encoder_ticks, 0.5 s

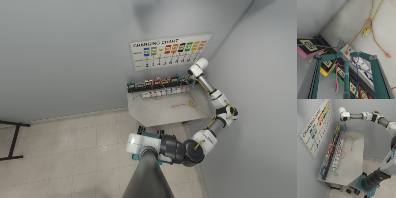R joints 70 45 -68 97 72 -101 -81, 622 -284 137, 3 -8 -100, -61 79 -8, 26, tips 0 -20 200, 17 10 200, -16 10 200. Torso joints 430. Base. Camera 39 2 1079, 35 8 -93, 20 -98 0
2843,2558,1277,3150,2862,897,1131,26,0,-20,200,17,10,200,-16,10,200,430,0,0,2048

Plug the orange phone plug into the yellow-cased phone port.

2814,2616,1305,3248,2907,908,1131,8,0,-16,198,13,7,198,-12,7,199,430,0,0,2048
